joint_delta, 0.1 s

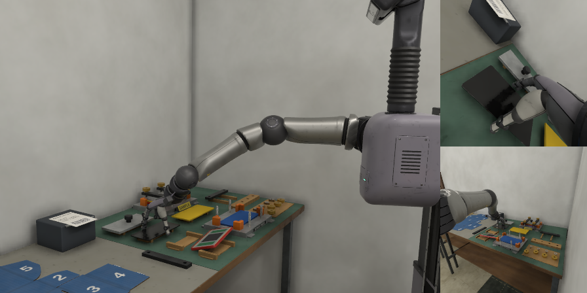R joints 95 12 38 49 87 37 -102, 698 -143 870, 4 2 -100, 92 -39 3, 81, tips 13 -8 104, 20 85 106, 6 88 106, -8 34 53. Torso joints 808. Base. Camera 361 1003 1307, 12 -98 -15, -99 -13 2

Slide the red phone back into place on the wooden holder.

R500500500500500500500499t500501501i501501500m500500500r500500502 B500500500
